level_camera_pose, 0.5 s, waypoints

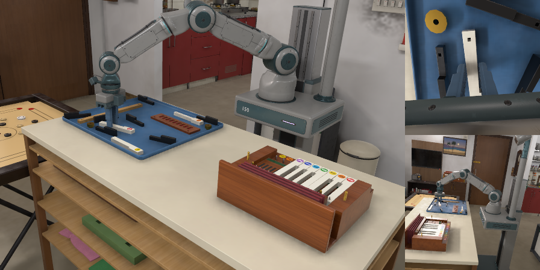R -311 525 1306, -1 100 0, 47 0 88, 19. Base. Camera 551, 2 39 92, 100 -4 0
R422631577499600500547500588019 B500500500

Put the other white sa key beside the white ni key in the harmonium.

R423628576499600500547500588000
